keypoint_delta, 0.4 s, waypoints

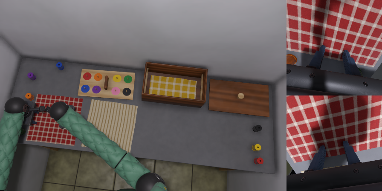R -355 1273 263, 0 100 0, 10 0 99, 44. L -550 1272 283, 0 100 0, -10 0 -100, 44. Camera 1288, 1 95 30, 100 -1 0

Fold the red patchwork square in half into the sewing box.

R500502501500499498500500498 L500502500
